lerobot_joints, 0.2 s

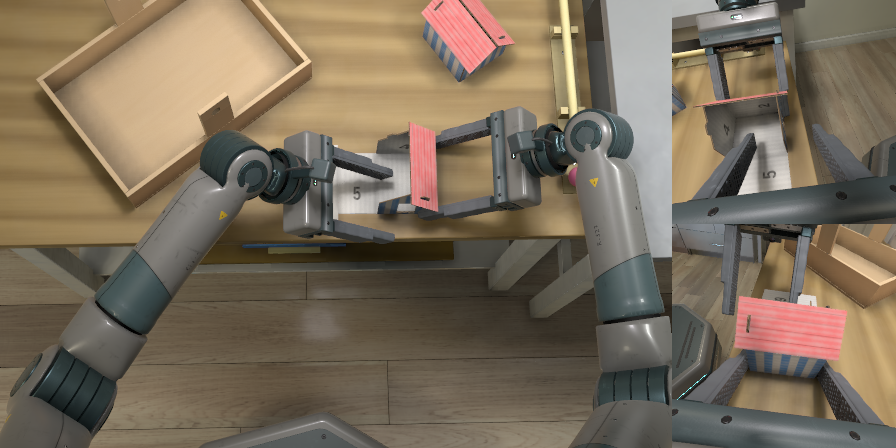R joints 8 32 5 85 -99 88 -80, 534 -337 635, 19 74 -64, 97 -26 -1, 93. L joints 36 -4 -53 74 -117 71 -55, 507 -259 661, -18 -69 -70, -97 25 0, 82. Torso joints 636. Camera 194 -102 1893, 24 -7 -97, -26 -97 1
{"right_j1.pos": 7.5, "right_j2.pos": 32.2, "right_j3.pos": 4.8, "right_j4.pos": 85.0, "right_j5.pos": -99.4, "right_j6.pos": 88.0, "right_j7.pos": -80.0, "right_grip.pos": 73, "left_j1.pos": 36.0, "left_j2.pos": -4.3, "left_j3.pos": -53.0, "left_j4.pos": 73.6, "left_j5.pos": -117.4, "left_j6.pos": 70.8, "left_j7.pos": -55.1, "left_grip.pos": 64, "t1.pos": 636.3}

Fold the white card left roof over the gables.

{"right_j1.pos": 7.8, "right_j2.pos": 32.6, "right_j3.pos": 4.9, "right_j4.pos": 84.1, "right_j5.pos": -98.9, "right_j6.pos": 88.3, "right_j7.pos": -80.8, "right_grip.pos": 70, "left_j1.pos": 36.2, "left_j2.pos": -0.6, "left_j3.pos": -51.8, "left_j4.pos": 75.9, "left_j5.pos": -115.0, "left_j6.pos": 72.1, "left_j7.pos": -56.5, "left_grip.pos": 91, "t1.pos": 636.3}
